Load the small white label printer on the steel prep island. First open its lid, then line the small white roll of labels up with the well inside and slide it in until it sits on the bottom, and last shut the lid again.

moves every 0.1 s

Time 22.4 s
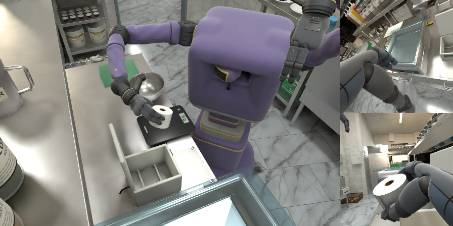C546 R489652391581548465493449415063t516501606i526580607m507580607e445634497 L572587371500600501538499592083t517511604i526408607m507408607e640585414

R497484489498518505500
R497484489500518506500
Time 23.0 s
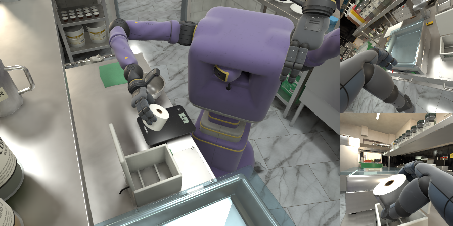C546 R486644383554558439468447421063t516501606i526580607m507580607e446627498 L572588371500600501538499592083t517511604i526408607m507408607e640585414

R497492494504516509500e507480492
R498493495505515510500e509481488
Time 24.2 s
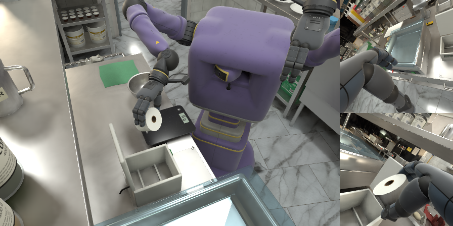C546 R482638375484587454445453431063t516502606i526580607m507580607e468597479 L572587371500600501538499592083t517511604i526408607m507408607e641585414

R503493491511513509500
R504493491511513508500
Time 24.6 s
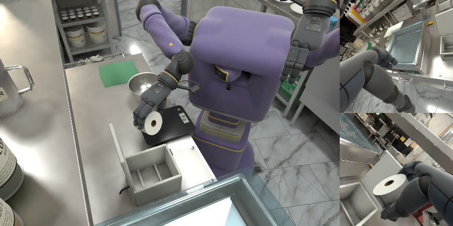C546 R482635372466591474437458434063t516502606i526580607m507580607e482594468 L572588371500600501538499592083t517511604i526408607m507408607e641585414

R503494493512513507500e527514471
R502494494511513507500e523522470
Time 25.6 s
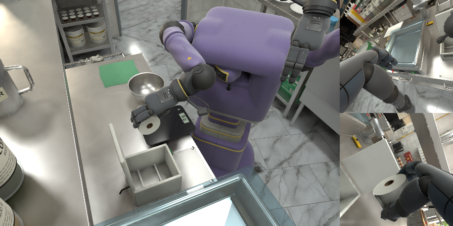C546 R482632370452586516422466447063t516502606i526580607m507580607e502607450 L572588371500600501538499592083t517511604i526408607m507408607e640585414

R500499502500500500500
R500500502
R500505501e497514494 L500504501e495512490
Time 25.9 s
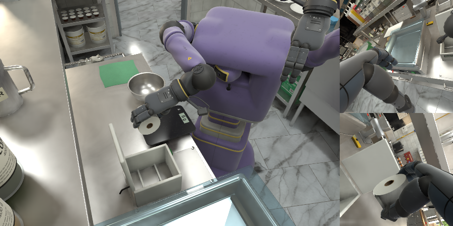C546 R482632370452586516422466447063t516502606i526580607m507580607e502607450 L572588371500600501538499592083t517511604i526408607m507408607e640585414

R499512500e489528491 L499512500e492527481
R498521499501500500500e484538488 L499521497e489537476
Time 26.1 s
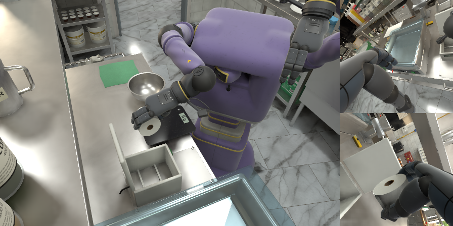C546 R482635370452586516422466447063t516501606i526580607m507580607e499612448 L572590371500600501539499592083t517511604i526408607m507408607e639590410

R498526500e483542488 L499526498501500500500e490541476
R500528501e483544488 L500528501e491542476
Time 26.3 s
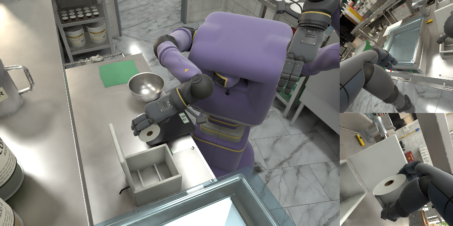C546 R481641369452586517422467447063t516502606i526580607m507580607e495621446 L571596370500600502539499592083t517511604i526408607m507408607e638599405

R501524502e486540489 L501525502e491538480
R501521503e488537490 L500521502e490534483
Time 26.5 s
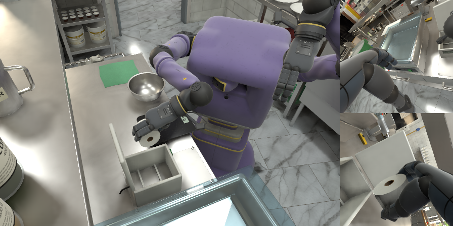C546 R481647369452586517422467447063t516502606i526580607m507580607e491630444 L571603370500600502539499592083t517511604i526408607m507408607e636608400

R500519502e490533490 L500519502e491530486
R500519502e491526492 L500520503e495526488
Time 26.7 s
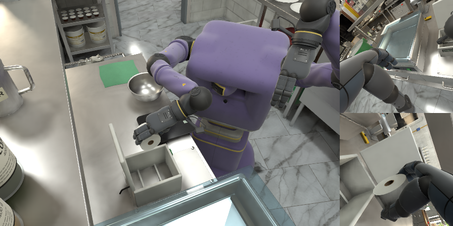C546 R481652369452586517422467447063t516502606i526580607m507580607e488637442 L571607370500600502538498592083t517511604i526408607m507408607e635614397

R501518503e492516495 L501519503e499522491
R501514503e493509497 L502514504e500517494
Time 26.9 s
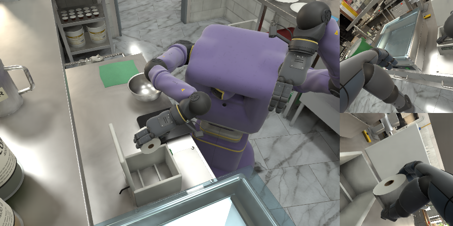C546 R481656369452586517422467447063t516502606i526580607m507580607e486641441 L571612370500600502539499592083t517511604i526408607m507408607e635619395

R501507504499500500500e495505498 L502508505499500500500e499512497
R501501504e498502499 L501501505
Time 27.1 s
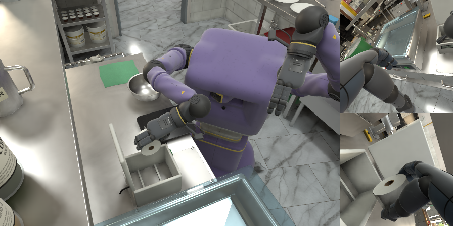C546 R482659370452586517422466447063t516502606i526580607m507580607e485642441 L572614371500600501539499592083t517511604i526408607m507408607e635622395

L501498503
hold
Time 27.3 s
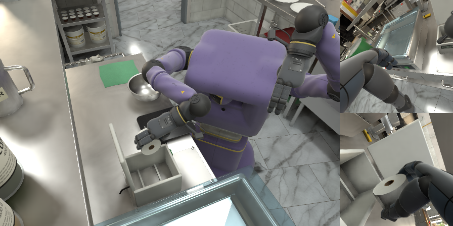C546 R482658370451586516422466447063t516502606i526580607m507580607e484641441 L572613371500600501539500592083t517511604i526408607m507408607e635621395

R500500501
hold
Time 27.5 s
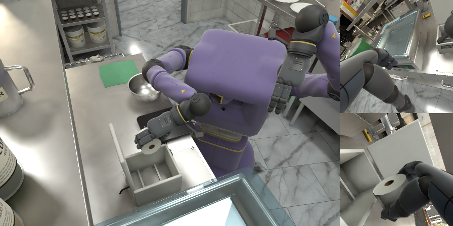C546 R482658370452586516422466447063t516502606i526580607m507580607e484641441 L572614371500600501539499592083t517511604i526408607m507408607e635621395

hold
hold
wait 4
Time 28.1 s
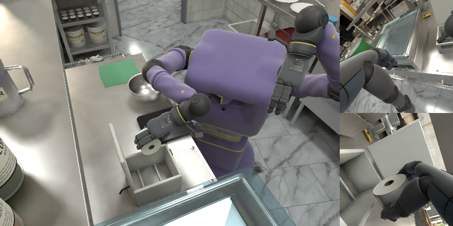C546 R482658370452586516422466447063t516502606i526580607m507580607e484641441 L572614371500600501539499592083t517511604i526408607m507408607e635622395

R501502491500500499500
R502505480501501498500
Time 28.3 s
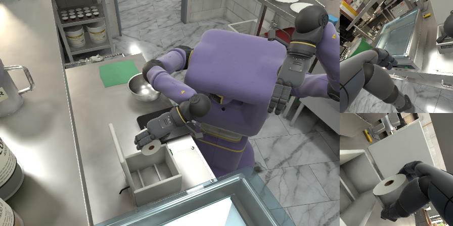C546 R482659368452586516422467447063t516502606i526580607m507580607e486642440 L572614371500600501539499592083t517511604i526408607m507408607e635622395

R503508477501501497500
R502509480501500497500
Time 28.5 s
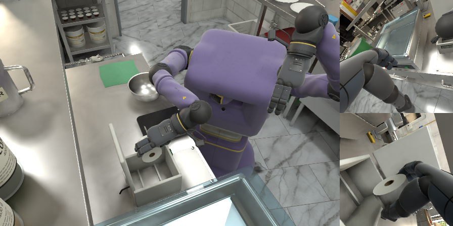C546 R482660364454587518421469447063t516502606i526580607m507580607e492643437 L572614371500600501539499592083t517511604i526408607m507408607e635622395

R499513487501500496500
R498518494502500494500
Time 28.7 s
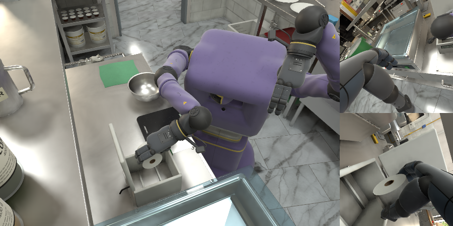C546 R483664359457588519420472447063t516502606i526580607m507580607e496645435 L572614371500600501539499592083t517511604i526408607m507408607e635622395

R497522499503500492500
R497525500503499492500
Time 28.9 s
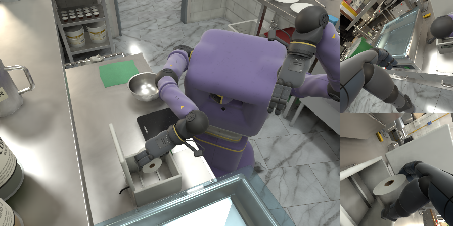C546 R482669358462590521418478447063t516502606i526580607m507580607e496648434 L572614371500600501539499592083t517511604i526408607m507408607e635622395

R497526501503500492500
R497527501503500492500
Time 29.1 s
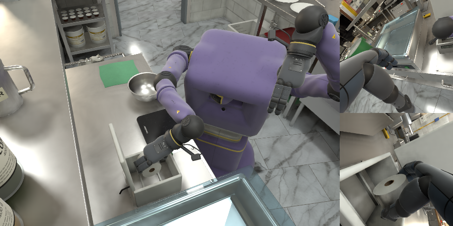C546 R482675358468592523417485446063t516502606i526580607m507580607e495651434 L572614371500600501539499592083t517511604i526408607m507408607e635622395

R498526501502500493500
R498523502502500494500
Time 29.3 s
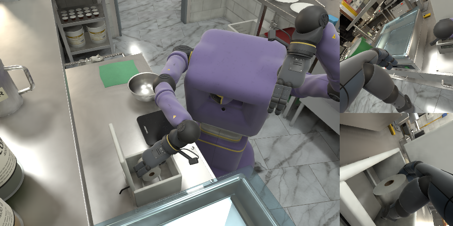C546 R481681358473593525417490446063t516502606i526580607m507580607e494654434 L572614371500600501539499592083t517511604i526408607m507408607e635622395

R499520502502500496500
R499516502501500497500
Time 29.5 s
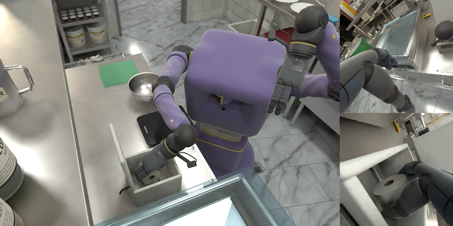C546 R481685358476593527416494445063t516502606i526580607m507580607e493656433 L572614371500600501539499592083t517511604i526408607m507408607e635622395

R500513502
R500510502500500499500e501504499
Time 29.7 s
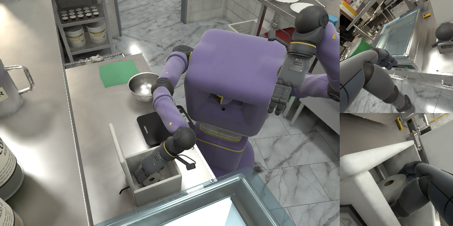C546 R481689358477594527416495446063t516502606i526580607m507580607e492658433 L572614371500600501539499592083t517511604i526408607m507408607e635622395

R500507502
R500504502
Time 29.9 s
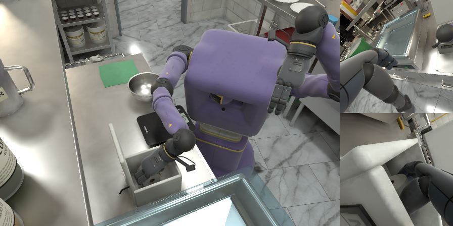C546 R481690358478594527416495446062t516502606i526580607m507580607e492658433 L572614371500600501539499592083t517511604i526408607m507408607e635622395

R500504502
hold
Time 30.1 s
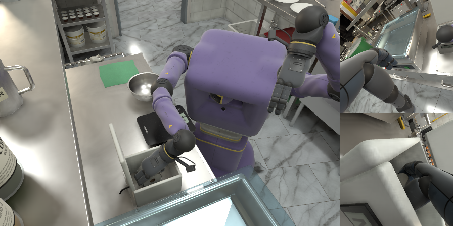C546 R481691358478594527416496445061t517502606i526579607m507579607e492658433 L572614371500600501539499592083t517511604i526408607m507408607e635622395

hold
Rt500509500i500493500m500497500
Rt500507500i500494500m500498500
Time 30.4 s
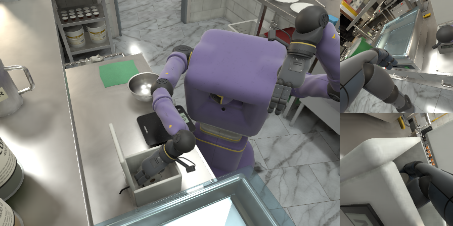C546 R481691358478594527416496446060t517503606i526578607m507578607e492658433 L572614371500600501539499592083t517511604i526408607m507408607e635622395

Rt500502500i500498500m500499500
Rt500499500i500501500m500501500
Rt500497501i500504500m500504500
Rt500496500i500506500m500506500
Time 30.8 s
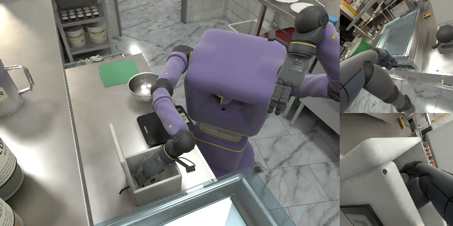C546 R481691358478594527416496446065t517500606i526580607m507580607e492658433 L572614371500600501539499592083t517511604i526408607m507408607e635622395

Rt500491499i500511500m500509500
Rt500491498i500508500
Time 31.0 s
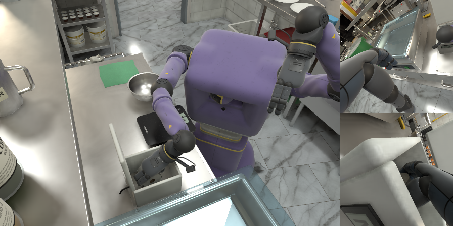C546 R481691358478594527416496446073t517496606i526585607m507585607e492658433 L572614371500600501539499592083t517511604i526408607m507408607e635622395

Rt500491497
R500497502t500497499m500502500
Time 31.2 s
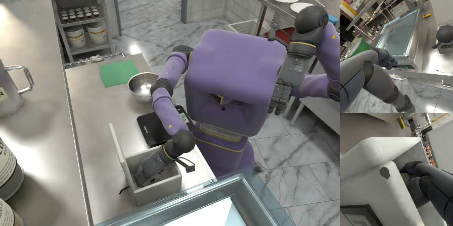C546 R481691358478594527416496446083t517490605i526589607m507589607e492658433 L572614371500600501539499592083t517511604i526408607m507408607e635622395

R501489502500500501500t500501500
R502479502499500503500
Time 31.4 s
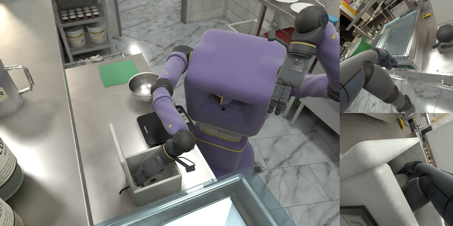C546 R481690358477594527416495446083t517489604i526589607m507589607e492657433 L572614371500600501539499592083t517511604i526408607m507408607e635622395

R502473503498500504500
R502471504497500505500
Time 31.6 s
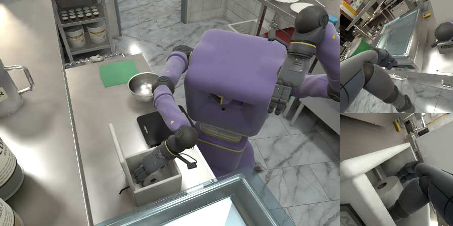C546 R481684358474593526416492446083t517491605i526590607m507590607e493655433 L572614371500600501539499592083t517511604i526408607m507408607e635622395

R503468505497500507500
R503465505496500509500
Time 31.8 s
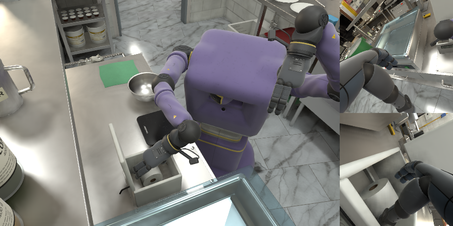C546 R482678359470592524417486446083t517491605i526590607m507590607e494652434 L572614371500600501539499592083t517511604i526408607m507408607e635622395

R504462506496500511500
R503463506496500511500
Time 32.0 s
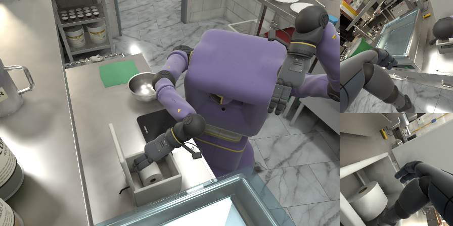C546 R482672359464591521418481446083t517491605i526590607m507590607e494648435 L572614371500600501539499592083t517511604i526408607m507408607e635622395

R503476505497500507500
hold
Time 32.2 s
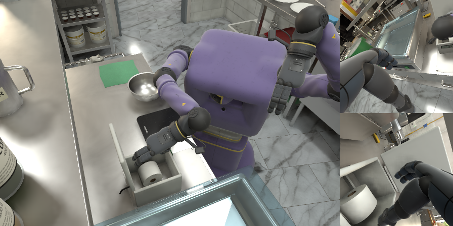C546 R483664360457588519420472447083t517491605i526590607m507590607e495646435 L572614371500600501539499592083t517511604i526408607m507408607e635622395

hold
hold
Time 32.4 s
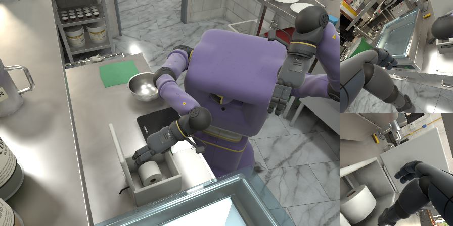C546 R483664360457588518420472447083t517491605i526590607m507590607e495646435 L572614371500600501539499592083t517511604i526408607m507408607e635622395

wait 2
R499499502
R499499503
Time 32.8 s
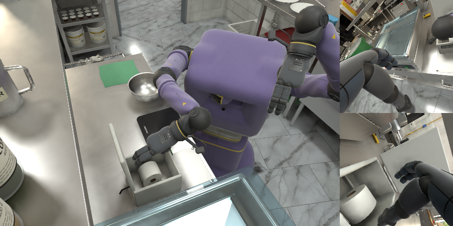C546 R483664360457588519420472447083t517491605i526590607m507590607e495646435 L572614371500600501539499592083t517511604i526408607m507408607e635622395

hold
Re502498501
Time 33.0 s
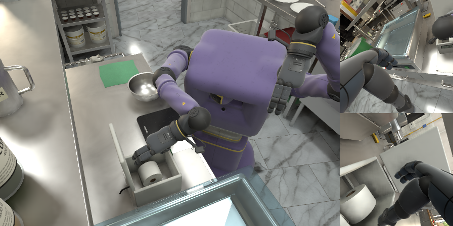C546 R482664360457588519420472447083t517491605i526590607m507590607e494646435 L572614371500600501539499592083t517511604i526408607m507408607e635622395

hold
hold
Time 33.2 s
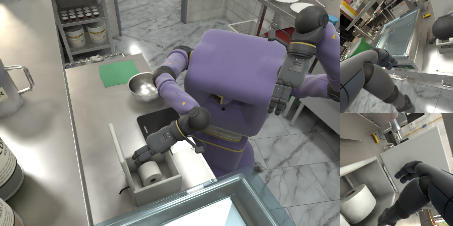C546 R482664360457588518420472447083t517491605i526590607m507590607e494645436 L572614371500600501539499592083t517511604i526408607m507408607e635622395

R498481502496494497500t500498500i500502500m500502500
R496463503491488494500
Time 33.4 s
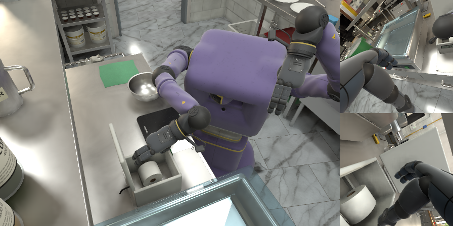C546 R482661360458589515421472445083t517491605i526590607m507590607e492644437 L572614371500600501539499592083t517511604i526408607m507408607e635622395

R494454505489486493500
R495455505490485493500t500499500
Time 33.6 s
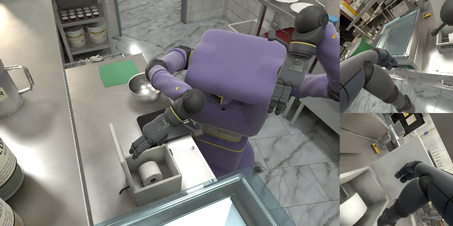C546 R481654360460592506425471441083t517489604i526591607m507591607e486639441 L572614371500600501539499592083t517511604i526408607m507408607e635622395

R495456504490485493500
R495457503490486493500
